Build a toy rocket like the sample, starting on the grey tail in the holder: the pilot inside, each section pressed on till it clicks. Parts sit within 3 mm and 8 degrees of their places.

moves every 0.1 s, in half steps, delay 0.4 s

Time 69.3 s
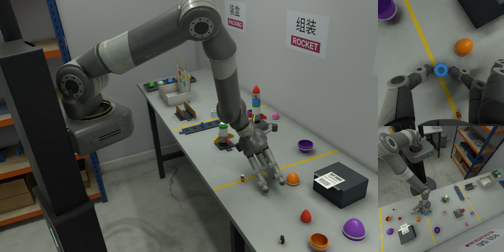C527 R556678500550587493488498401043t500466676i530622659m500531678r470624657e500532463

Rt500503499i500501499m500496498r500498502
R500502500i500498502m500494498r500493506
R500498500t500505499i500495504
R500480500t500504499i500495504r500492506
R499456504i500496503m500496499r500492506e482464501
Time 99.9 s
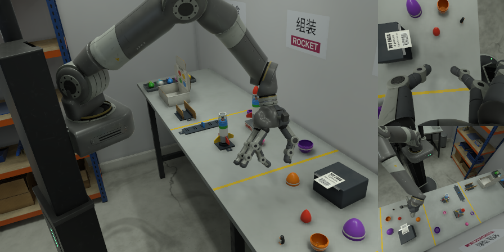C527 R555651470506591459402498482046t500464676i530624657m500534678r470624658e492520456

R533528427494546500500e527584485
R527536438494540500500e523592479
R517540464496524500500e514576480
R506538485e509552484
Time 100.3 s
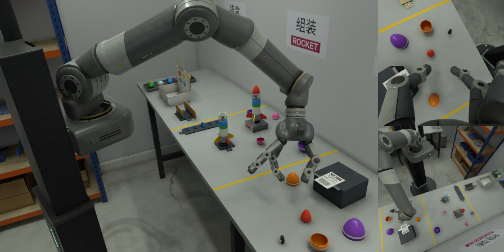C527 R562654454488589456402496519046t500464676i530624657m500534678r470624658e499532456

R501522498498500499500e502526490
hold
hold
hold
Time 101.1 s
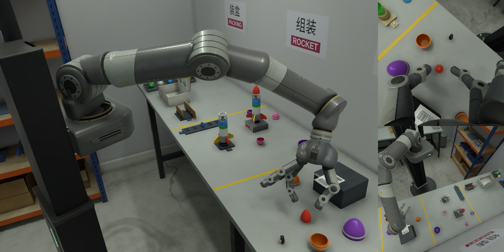C527 R568665438471586459415496552046t500464676i530624657m500534678r470624658e505555451

R500542500
R500534500
R500520500
hold
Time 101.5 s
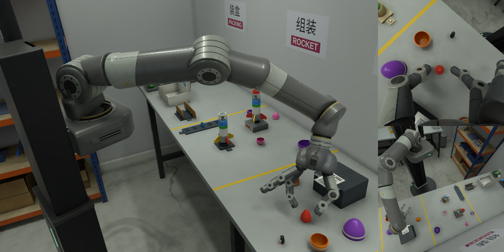C527 R568671437471586459415496552046t500464676i530624657m500534678r470624658e505559451

hold
Rt500504500m500496500
Rt500505500m500495500
Rt500505500m500495500
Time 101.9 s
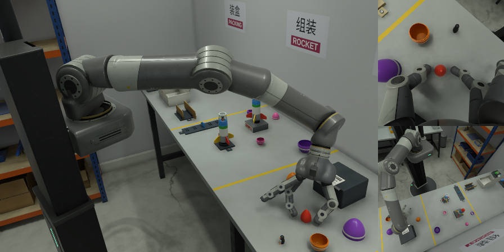C527 R568678437471586459415496552046t500465676i530624657m500534678r470624658e506565453

Rt500505500m500495500
Rt500505500m500495500
Rt500505500m500495500
Rt500505500m500495500
Rt500505500m500495500
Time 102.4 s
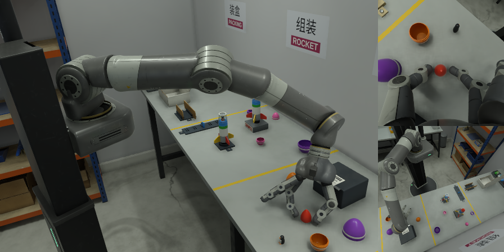C527 R568678437472586459414497552038t500468676i530624657m500530678r470624658e506565453

Rt500505500m500495500
Rt500502499m500497499
Rt500504498i500495504m500493497r500498502
Ri500493506m500492497r500493506
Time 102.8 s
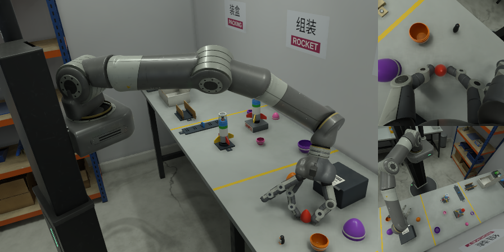C527 R568678437472587459414497552028t500473676i530624657m500524678r470624658e506565453

R500496500t500506498i500493506m500491497r500491508
R499480502i500492506m500492498r500491507
R499458504i500492506r500493505
R496434511501492498500i500492506r500496503
R488420525500484500500i500492505
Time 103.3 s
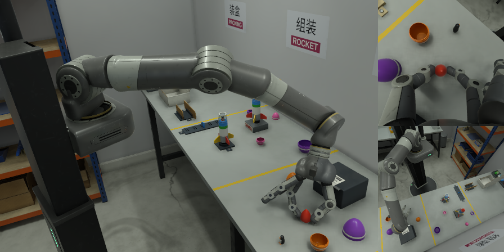C527 R568678437472586459414497552024t500475676i530620661m500522678r470621661e506565453

R477422547500470500500i500492505e479408494
R469438567499458502500
R464458578499450502500i500494503r500501499
R464472585500446500500
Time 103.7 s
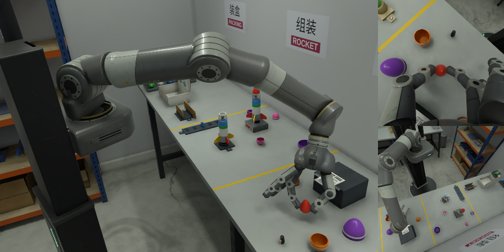C527 R568667439474587458412497548024t500475676i530611668m500522678r470609670e505556451

R461478586500446500500e480444513
R462478584501446503500e481454510
R461480581501446503500e482458512
R461480581500448500500e481460514
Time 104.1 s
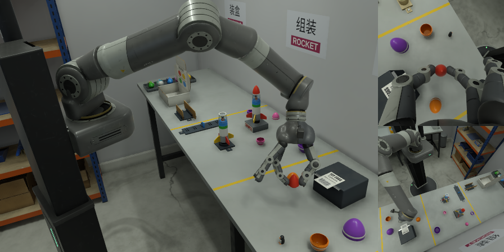C527 R561655454490587451401498516024t500475676i530603672m500522678r470609669e500536452

R462480584500448500500t500505499i500499501e482466512
R462480584501446503500e483470510
R464480580501446503500e484470509
R464480580500446500500e484474507
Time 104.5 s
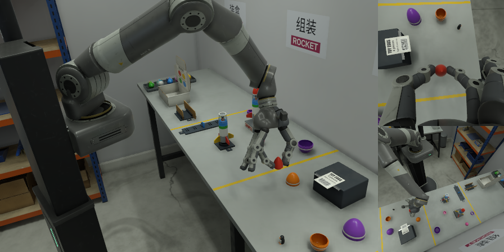C527 R553651473511587451403497474024t500475676i530601673m500522678r470607671e495525455

R461480581500446500500e487478506
R462480579502446501500e486480503
R464480578502446501500e489484500
R464482578502446501500e490488498
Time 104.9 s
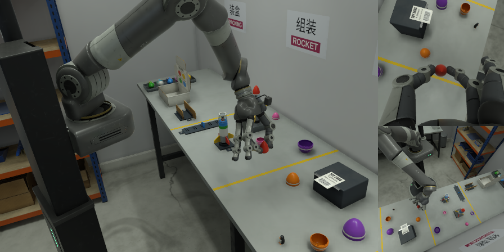C527 R546646491529587459422497437024t500475676i530600674m500522678r470607671e491517458

R465480581502446501500e491490496
R465480581500446500500e493494495
R464480578502446501500e496498494
R464480578502446501500e497500490
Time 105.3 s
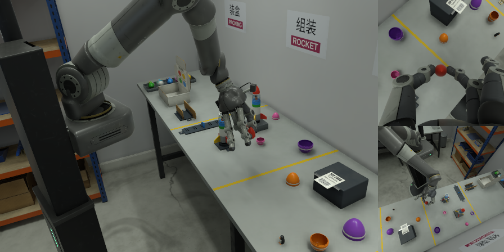C527 R537642509543587475455497411024t500475676i530600674m500522678r470606671e489513459

R466480579502446501500e500504489
R468482580502446501500e503508488
R466480579502444501500e504510489
R467482577503446499500e508514490
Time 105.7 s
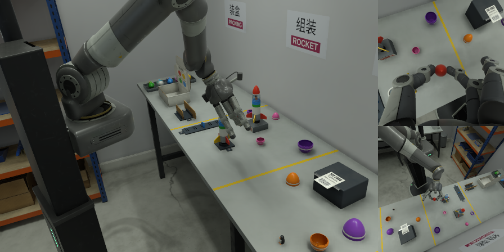C527 R530637528549587494495497400024t500475676i530600674m500522678r470606671e487511459

R471496572503452499500e517526496
R475514561502458501500e524536499
R488528536502474501500e525538501
R496534511e523534503
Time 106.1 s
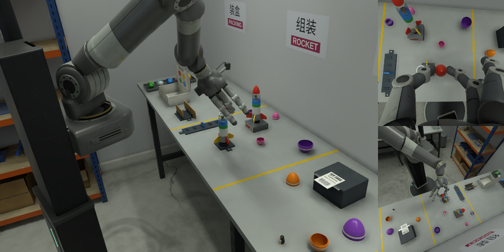C527 R522633546547587515536496407024t500475676i530600674m500522678r470606671e487512457

R499522502e514524501
R501508498500500500500
hold
hold
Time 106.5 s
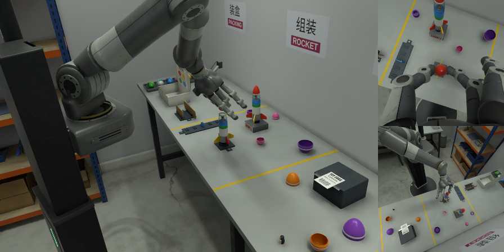C527 R518637557542587527559497419024t500475676i530600674m500522678r470606671e492518458

R500504500
R500512500
R501518498
R501518498
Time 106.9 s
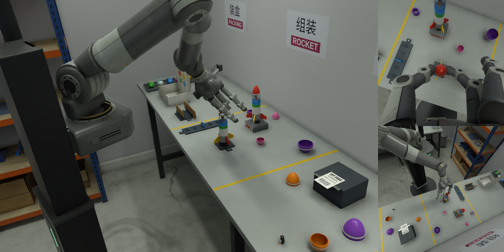C527 R518638557542587527559497419024t500475676i530600674m500522678r470606671e494521458

R500512500
hold
hold
hold
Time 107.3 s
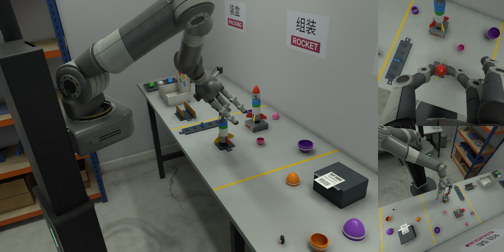C527 R518641557542586527559497419024t500475676i530600674m500522678r470606671e495523458

Rt500513496i500504498m500481493r500506495
Rt500523490m500466483
Rt500532485i500501499m500453473r500505497
Rt500532485i500497501r500503498
R501506498t500531485i500496502r500502499
R500510500i500495503
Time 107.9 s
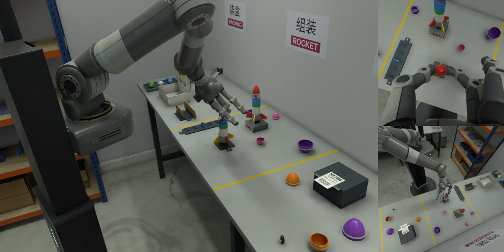C527 R518642557542586527559497419023t500476676i530601673m500522678r470607671e495524458

R500514500i500495502r500499501
R501518498
R501520498
R499522497
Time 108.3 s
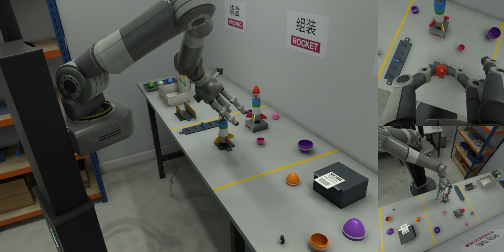C527 R518642557542586527559497419021t500477675i530600674m500521677r470610669e495524458

R501526498
R501526498
R501526498
hold
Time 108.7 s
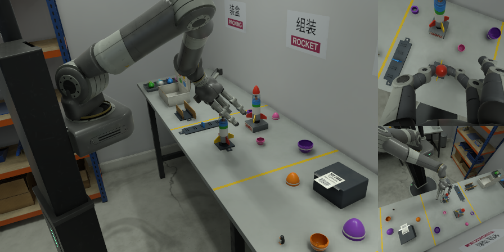C527 R518642557543586528559497419021t500478675i530595676m500522677r470608670e496524459

hold
R501518498e508516497
R501510498
R501504498
R501498498
R500494500
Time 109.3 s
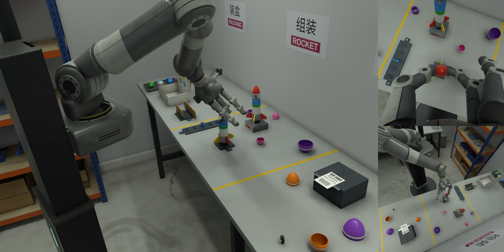C527 R518642557543586528559496419021t500478674i530595676m500522677r470608670e496525459

R502492501
R500494500
hold
hold
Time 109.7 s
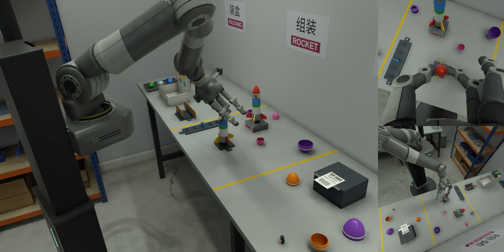C527 R518642557542586527559497419021t500478675i530595676m500522677r470608670e495524458

hold
R500504500t500516494m500474490
R500508500t500499500m500499500
Rt500498500m500501500
Rt500498500m500502500
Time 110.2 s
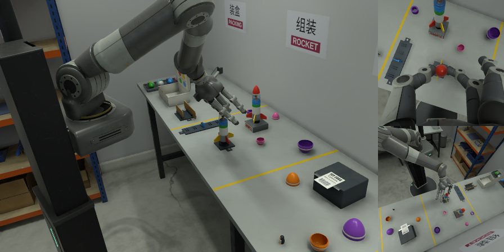C527 R518641557542586527559497419021t500478675i530595676m500522677r470608670e495523458

Rt500497500m500503500
Rt500492500i500508496m500508500r500505497
Rt500490500i500519490m500509500r500509494
Ri500520489m500507500r500512491
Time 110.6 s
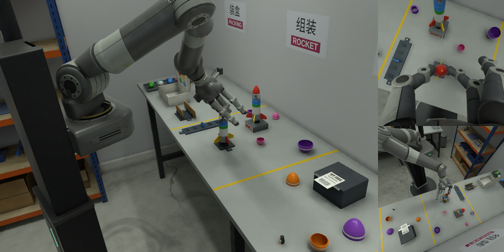C527 R518642557542586527559497419025t500475675i530595676m500523678r470608670e495523459

Rt500496500i500516490m500503500r500510492
R500496500i500513490r500508493
R500480500r500505495e491488494
R498462499i500507494e480472492
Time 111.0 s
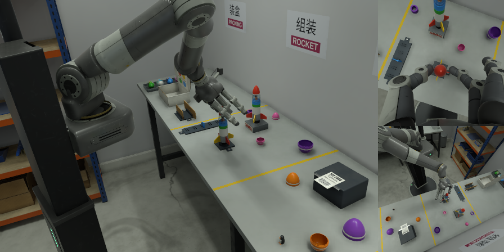C527 R518642557542587527559497419040t500468675i530607670m500531678r470613667e495524459

R496438499r500503497e465450490
R493420495e450436484
R484412487e439430475
R472414478e430430470
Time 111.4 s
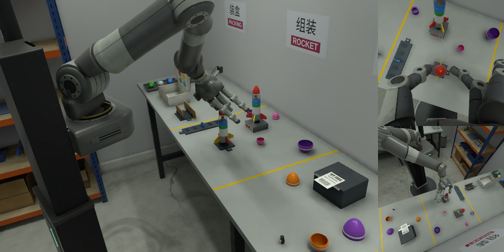C527 R518639557542587527559497419044t500465675i530622659m500533678r470622659e495522458

R465420473e427438467
R467432476e432452464
R473450481e447468470
R482466486
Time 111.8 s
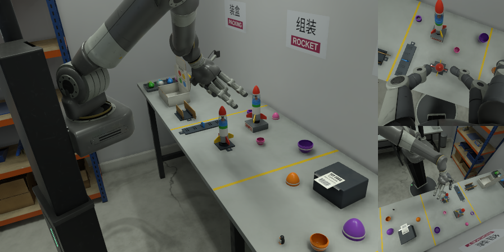C527 R515622555542586527559497419044t500465675i530624657m500533678r470624657e484509454

R491482494
hold
hold
hold
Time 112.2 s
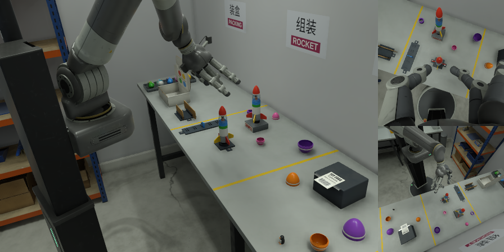C527 R509609550542586527559497419044t500465675i530624657m500533678r470624657e470498447

hold
hold
hold
hold
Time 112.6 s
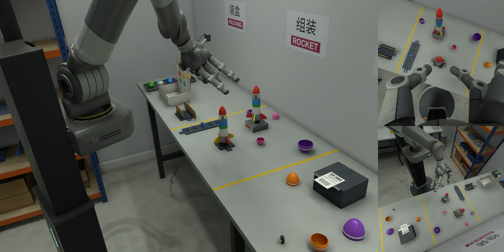C527 R508607549542587527559497419044t500465675i530624657m500533678r470624657e467497446

hold
hold
hold
hold
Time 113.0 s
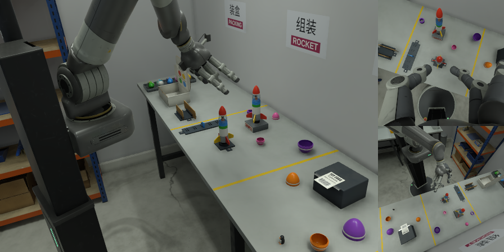C527 R508607549542587527559497419044t500465675i530624657m500533678r470624657e467497446

hold
hold
hold
hold
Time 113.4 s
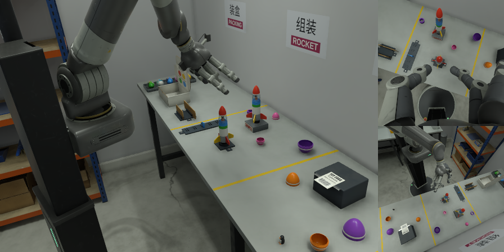C527 R508607549542587527559497419044t500465675i530624657m500533678r470624657e467497446

done
